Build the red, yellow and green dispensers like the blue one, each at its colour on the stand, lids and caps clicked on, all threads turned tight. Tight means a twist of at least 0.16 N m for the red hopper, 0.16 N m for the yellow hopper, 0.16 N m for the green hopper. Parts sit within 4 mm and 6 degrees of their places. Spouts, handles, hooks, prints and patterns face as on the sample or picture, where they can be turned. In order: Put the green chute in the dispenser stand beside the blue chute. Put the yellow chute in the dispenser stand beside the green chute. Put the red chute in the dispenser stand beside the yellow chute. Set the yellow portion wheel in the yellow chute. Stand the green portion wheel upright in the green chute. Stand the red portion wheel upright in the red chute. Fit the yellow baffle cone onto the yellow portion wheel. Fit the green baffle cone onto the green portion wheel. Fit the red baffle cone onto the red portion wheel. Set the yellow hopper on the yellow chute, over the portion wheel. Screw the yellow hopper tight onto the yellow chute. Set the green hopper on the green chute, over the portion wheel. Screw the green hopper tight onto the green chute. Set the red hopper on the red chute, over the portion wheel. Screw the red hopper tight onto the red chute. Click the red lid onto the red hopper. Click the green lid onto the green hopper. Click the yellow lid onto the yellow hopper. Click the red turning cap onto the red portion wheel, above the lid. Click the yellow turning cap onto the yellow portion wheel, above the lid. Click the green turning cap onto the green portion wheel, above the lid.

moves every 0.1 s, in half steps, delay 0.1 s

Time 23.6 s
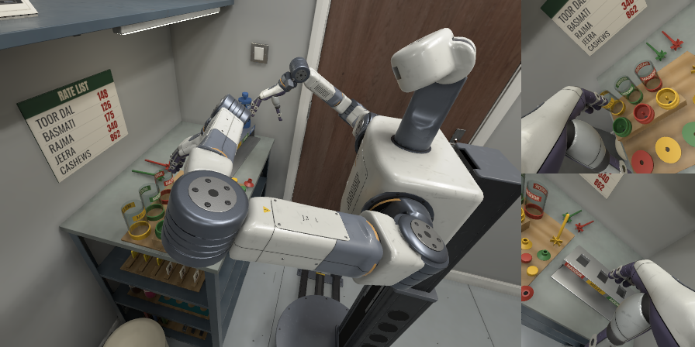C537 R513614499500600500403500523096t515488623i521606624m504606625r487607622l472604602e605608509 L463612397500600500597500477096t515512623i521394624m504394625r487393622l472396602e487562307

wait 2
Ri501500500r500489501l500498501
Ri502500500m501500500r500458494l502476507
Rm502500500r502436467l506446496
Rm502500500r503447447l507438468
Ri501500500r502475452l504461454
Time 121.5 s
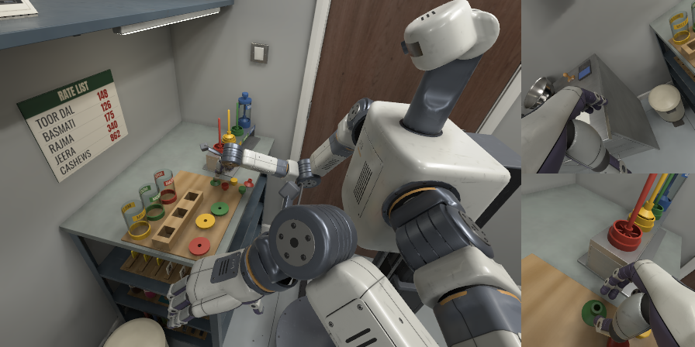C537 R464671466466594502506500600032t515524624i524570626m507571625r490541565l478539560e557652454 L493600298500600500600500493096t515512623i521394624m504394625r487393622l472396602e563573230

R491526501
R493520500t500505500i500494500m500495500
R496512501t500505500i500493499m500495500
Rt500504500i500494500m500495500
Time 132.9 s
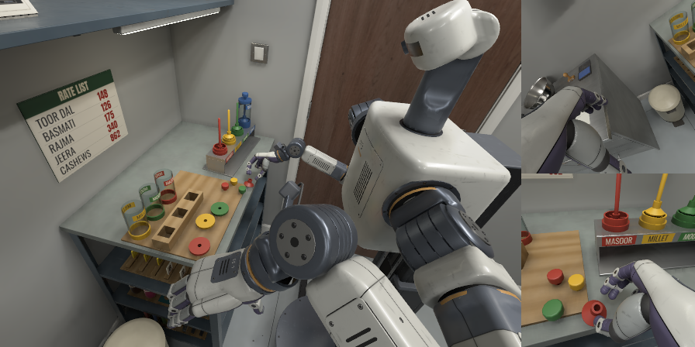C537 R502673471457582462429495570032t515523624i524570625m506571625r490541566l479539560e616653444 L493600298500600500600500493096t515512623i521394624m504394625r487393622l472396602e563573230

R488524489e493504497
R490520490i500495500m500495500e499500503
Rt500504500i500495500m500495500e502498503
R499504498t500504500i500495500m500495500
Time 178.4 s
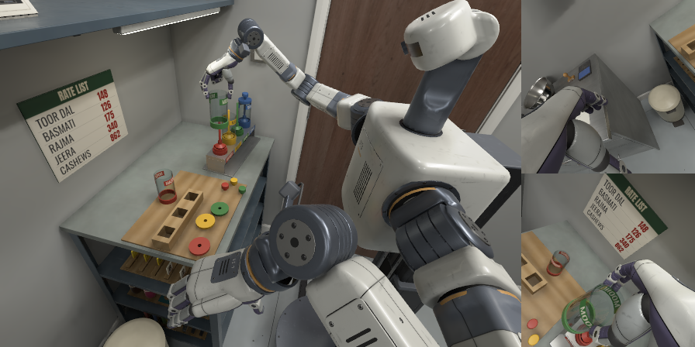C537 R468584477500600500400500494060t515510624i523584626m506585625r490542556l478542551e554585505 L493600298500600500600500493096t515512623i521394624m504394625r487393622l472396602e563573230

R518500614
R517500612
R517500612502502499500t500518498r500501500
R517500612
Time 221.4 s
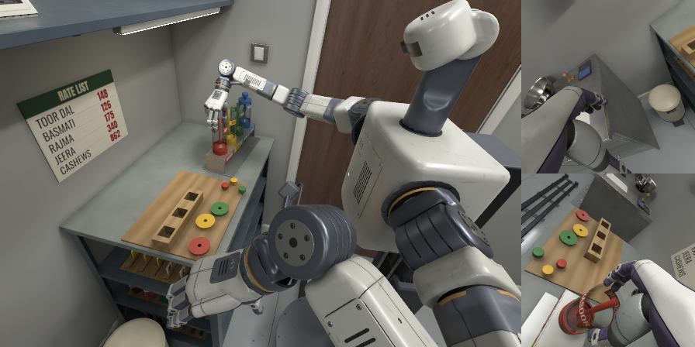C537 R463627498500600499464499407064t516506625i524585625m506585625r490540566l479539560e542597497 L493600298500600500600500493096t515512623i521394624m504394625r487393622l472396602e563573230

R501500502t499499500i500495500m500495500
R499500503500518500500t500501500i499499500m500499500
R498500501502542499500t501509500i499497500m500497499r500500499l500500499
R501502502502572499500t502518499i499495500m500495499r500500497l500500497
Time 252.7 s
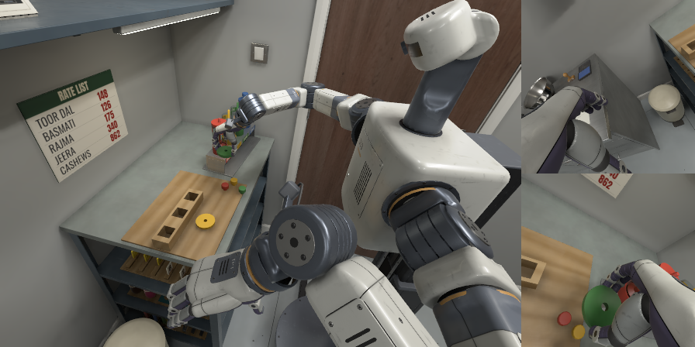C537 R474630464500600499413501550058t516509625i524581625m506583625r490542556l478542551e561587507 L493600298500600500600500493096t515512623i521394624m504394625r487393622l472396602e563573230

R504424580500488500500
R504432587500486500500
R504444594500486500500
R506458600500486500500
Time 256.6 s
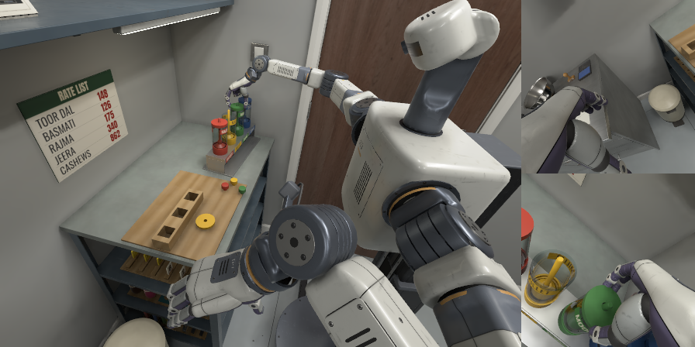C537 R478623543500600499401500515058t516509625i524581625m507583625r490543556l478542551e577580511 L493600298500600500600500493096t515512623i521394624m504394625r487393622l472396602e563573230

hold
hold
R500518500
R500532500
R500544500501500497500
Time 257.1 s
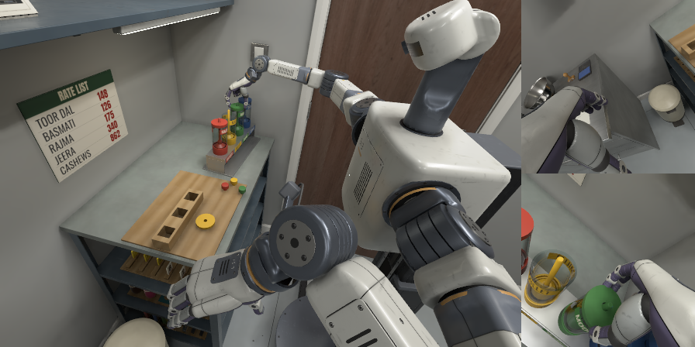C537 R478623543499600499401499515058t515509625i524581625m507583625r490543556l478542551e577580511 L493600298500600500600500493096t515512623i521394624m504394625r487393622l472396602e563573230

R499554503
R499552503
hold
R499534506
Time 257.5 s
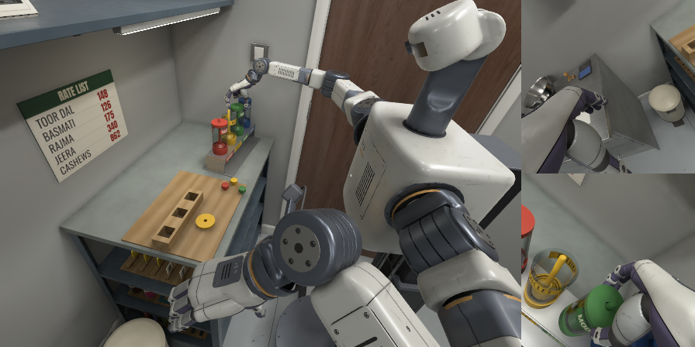C537 R478625543498600500401498516058t513509624i523581625m507583625r490543556l478542551e577580511 L494600297500600500600500493096t515512623i521394624m504394625r487393622l472396602e563573230

R499522506
R499508506
R499494503
R501484502
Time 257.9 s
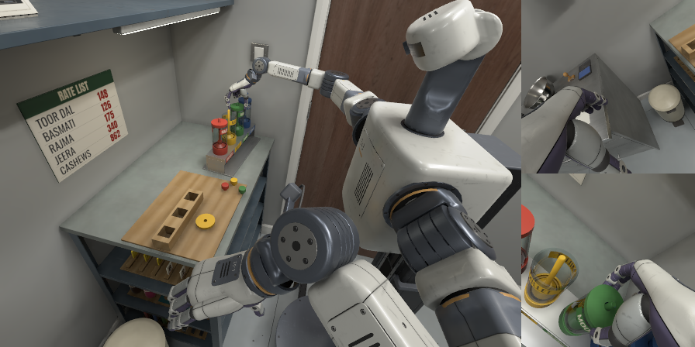C537 R478624543500600499401500515058t514509624i524581625m508583625r490543556l478542551e577580511 L493600298500600500600500493096t515512623i521394624m504394625r487393622l472396602e563573230

R501478502
R502482499
hold
hold
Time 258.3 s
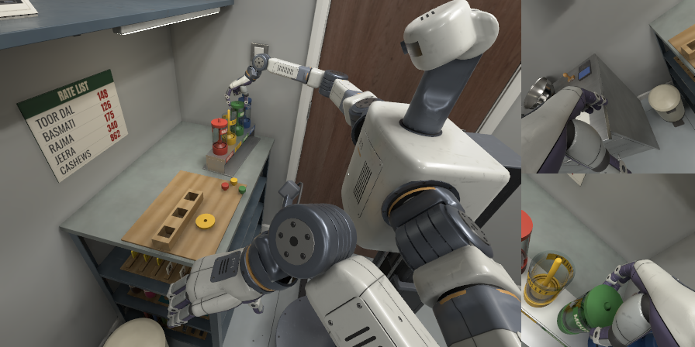C537 R478621543501600499401501515058t514509624i523581626m508582625r490543556l478542551e577580511 L493600298500600500600500493096t515512623i521394624m504394625r487393622l472396602e563573230

hold
hold
hold
R502502499502500503500t502534494m498485497
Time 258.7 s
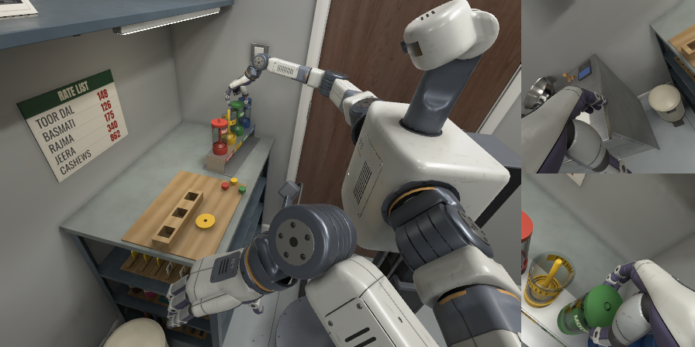C537 R478621544501600499401501515058t514509624i523581626m508582625r490543556l478542551e577580511 L493600298500600500600500493096t515512623i521394624m504394625r487393622l472396602e563573230

R501504497505500504500
R501504497
R499504498
R500508500
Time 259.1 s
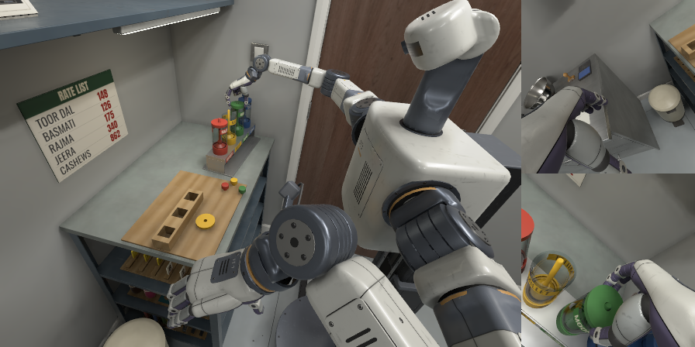C537 R478622543499600501401499515058t514509624i523581626m506582625r490543556l478542551e578579511 L493600298500600500600500493096t515512623i521394624m504394625r487393622l472396602e563573230

R500512500
R500512500
R501512502
R500508500t501534494
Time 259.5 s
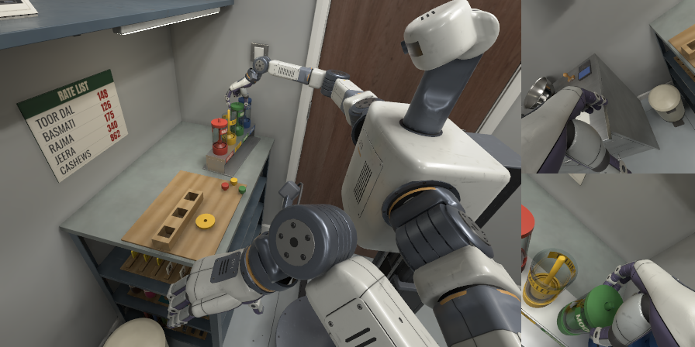C537 R478624543499600501401499515058t514509624i523581626m506582625r490543556l478542551e578580511 L493600298500600500600500493096t515512623i521394624m504394625r487393622l472396602e563573230

hold
R500504500500500500500
hold
R501504502t501525497i500487499m500488498
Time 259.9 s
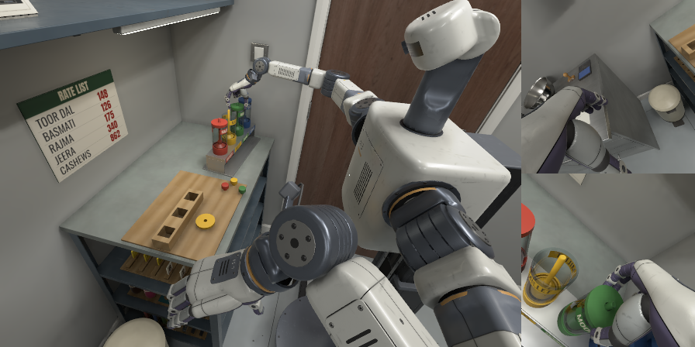C537 R478624543499600501401498515058t513509624i523581626m506583625r490543556l478542551e579580511 L493600298500600500600500493096t515512623i521394624m504394625r487393622l472396602e563573230

R501502502t500509500i500496500m500496500
R501500502t500499500i500501500m500501500
Rt500497500i499503500m500503500
Rt500495500i500505500m500505500
R500500500t501492500i500511500m500509500r500498504l500498504
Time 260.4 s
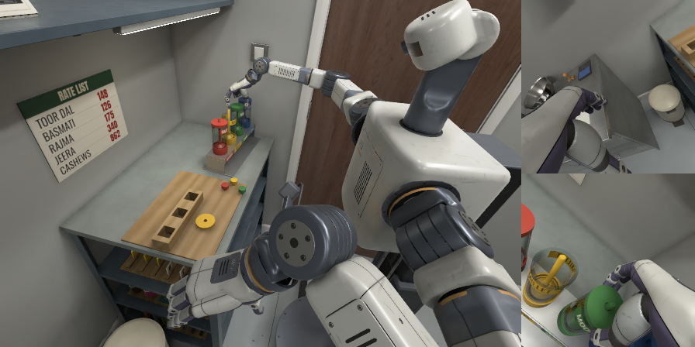C537 R478624543499600501401499515063t513506624i523583626m506585625r490543556l478542551e579580511 L493600298500600500600500493096t515512623i521394624m504394625r487393622l472396602e563573230

Rt501495500m500507500r500499503l500499503
Rt502498500i500505500m500504500r500498507l501498506
R500498500t501501500r500499504
R500490500m500499500l500500503
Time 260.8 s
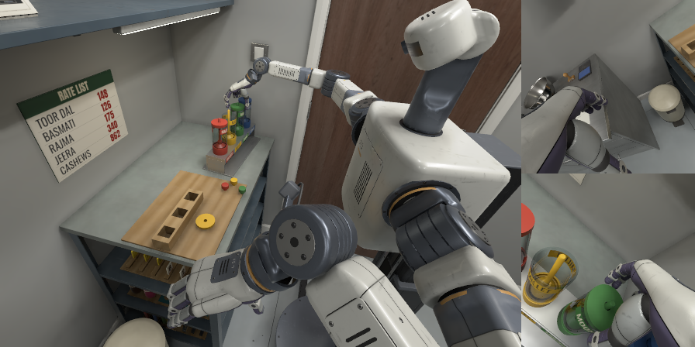C537 R478624543499600501401499515077t514501624i523593626m507592625r490541561l478540555e579580511 L493600298500600500600500493096t515512623i521394624m504394625r487393622l472396602e563573230

R501482502499500498500r500500502l500500502
R501480502497500499500r500500502l500500502
R501482502l501499502
R501488502r500500502
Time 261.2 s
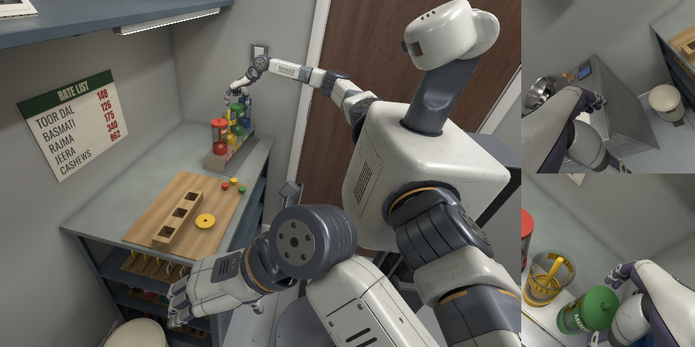C537 R478621544499600500401499515076t515501624i523592626m506592625r490540564l478539558e578579511 L493600298500600500600500493096t515512623i521394624m504394625r487393622l472396602e563573230

Rr500500502
hold
Rt500506500i500496500m500494500
Rt500512500i500490500m500488500
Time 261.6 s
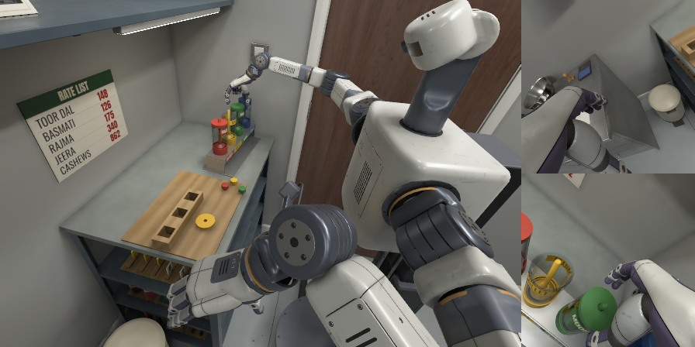C537 R478620544499600500401499515074t515502624i523592626m506591625r490540566l479539559e578579511 L493600298500600500600500493096t515512623i521394624m504394625r487393622l472396602e563573230

Rm500488500
Rt500511500i500490500m500489500
Rt500508500i500491500m500495500
Rt500503500i500496500m500496500
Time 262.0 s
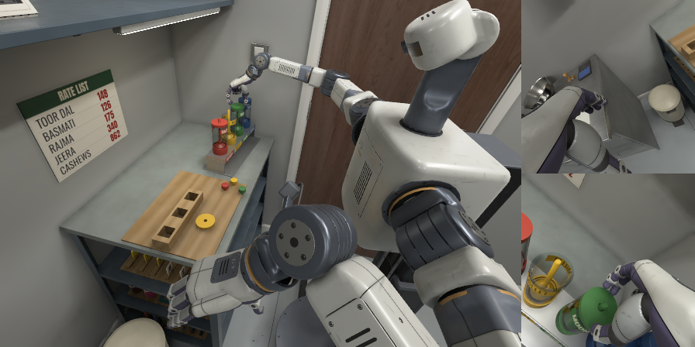C537 R478620544499600500401499515047t515516625i523579626m506577625r490540566l479539559e578579511 L493600298500600500600500493096t515512623i521394624m504394625r487393622l472396602e563573230

Rt500502500i500496500
Ri500498499m500497499
Rt501508499i500494499m500495499r500500498l500501499
Rt500502500i500498500m500499500r499500500l500501500
Ri501500500m500501500l500500501
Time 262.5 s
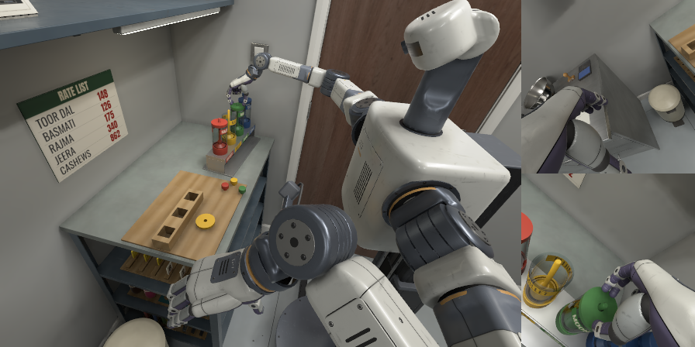C537 R478620544499600500401499515037t515520624i523573625m506572625r490540565l479539559e578579511 L493600298500600500600500493096t515512623i521394624m504394625r487393622l472396602e563573230

Rr500500501
Rm500502500
Rt500499500i500501500
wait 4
R500502500
R498510501
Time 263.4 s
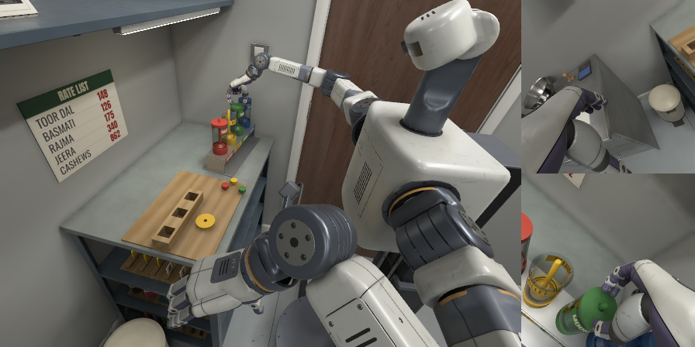C537 R478620544499600500401499515041t515519624i524575625m506575625r490540566l479539560e578579511 L493600298500600500600500493096t515512623i521394624m504394625r487393622l472396602e563573230

R500520500
R500528500
R500540500
R498548501
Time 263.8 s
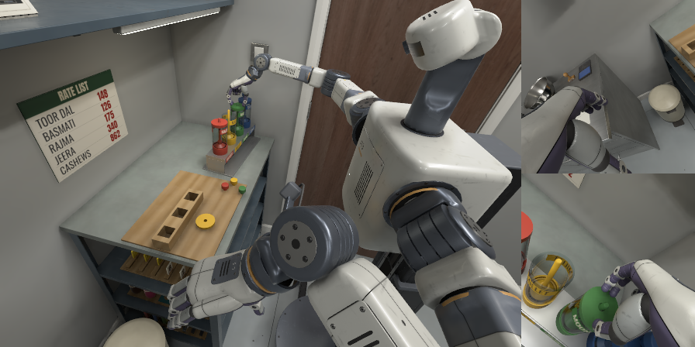C537 R478621543498600500401498516041t514519624i524575625m506575625r490540566l479539560e578580511 L493600298500600500600500493096t515512623i521394624m504394625r487393622l472396602e563573230

R497556502m500499501
Rm500500501
Rt502504500i500497500m500498500r500500499l500500499
R496540505t502508499i500495499m500496499r500500497l501500497
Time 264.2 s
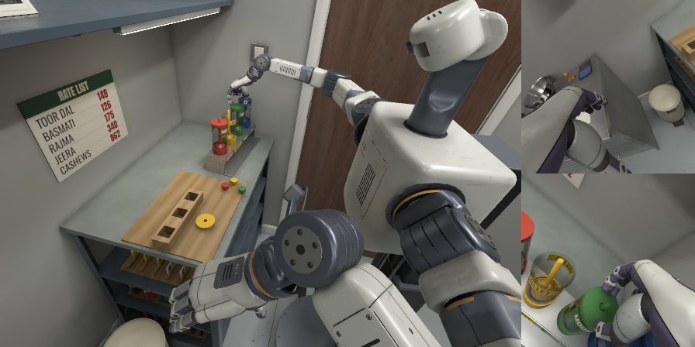C537 R479621543498600500401498516041t513519623i524575625m506576625r490540566l479539560e578580511 L494600297500600501600500493096t515512623i521394624m504394625r487393622l472396602e563573230

R496524505t502509499
R496508505m500496499r500500497
R495494503t502508500i499495500r500500498l500500498
R496492501t501500501i500503501m500504501r500500499l500500499
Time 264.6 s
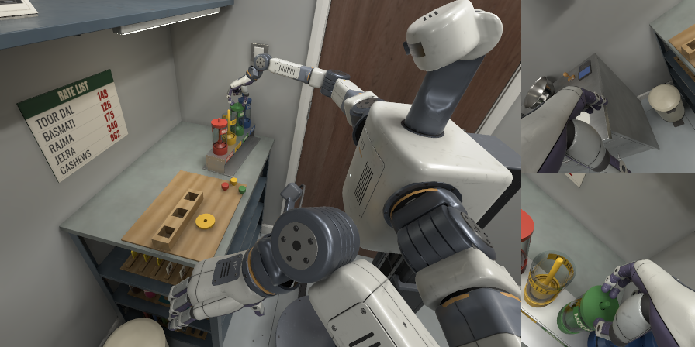C537 R479621544500600500401500515032t515524623i524572624m506572624r490540563l479539557e578580511 L493600298500600500600500493096t515512623i521394624m504394625r487393622l472396602e563573230

Rt500484502i500513501m500513501r500500502l500500501
Rt500476501i500519500m500519501l500500503
R502498499500500500500t500480500i500516500m500516500
Rm500509500r500500502
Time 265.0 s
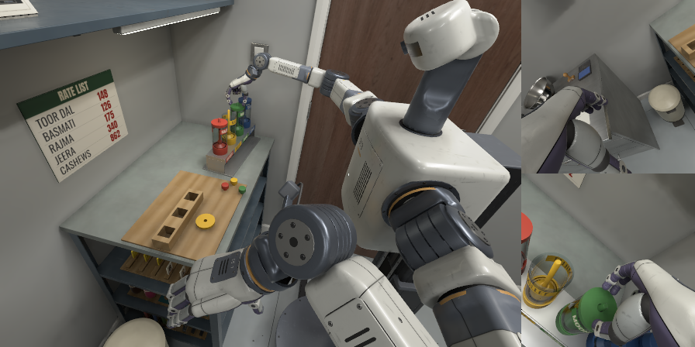C537 R478620543499600500401499515061t515510625i524586625m506586625r490540564l479539558e578580511 L493600298500600500600500493096t515512623i521394624m504394625r487393622l472396602e563573230

Rl500500501
hold
hold
hold
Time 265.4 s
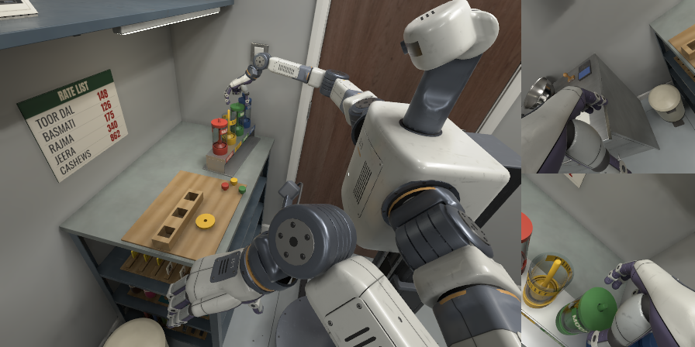C537 R478620544500600500401500515074t515502624i524592625m506592625r490540566l478539559e578580511 L493600298500600500600500493096t515512623i521394624m504394625r487393622l472396602e563573230

hold
hold
hold
hold
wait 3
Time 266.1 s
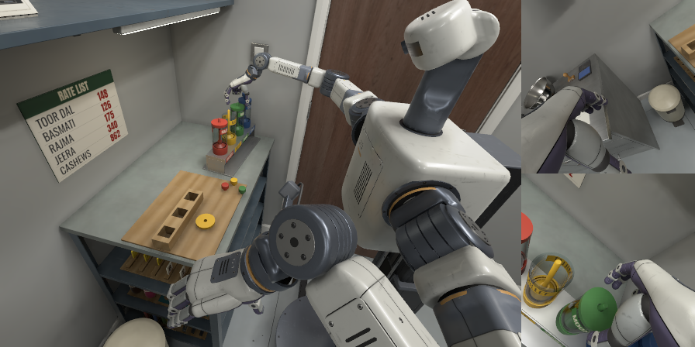C537 R478620544500600500401500515074t515502624i524592625m506592625r490540566l478539560e578580511 L493600298500600500600500493096t515512623i521394624m504394625r487393622l472396602e563573230

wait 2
R500508500
R500514500
R500518500
R500516500
R500512500
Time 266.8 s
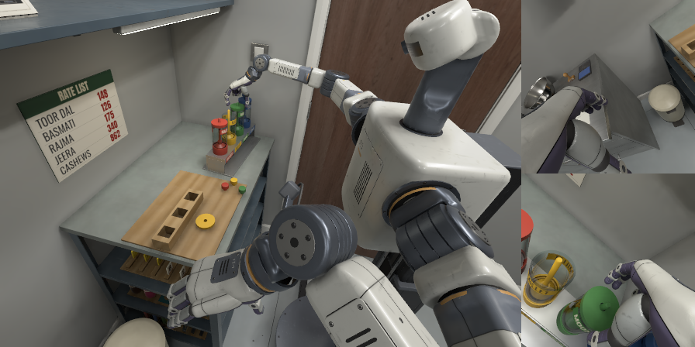C537 R478623544500600500401500515074t515502624i524592625m506592625r490540566l478539560e578580511 L493600298500600500600500493096t515512623i521394624m504394625r487393622l472396602e563573230

hold
hold
Rt500507500i500495500m500495500
hold
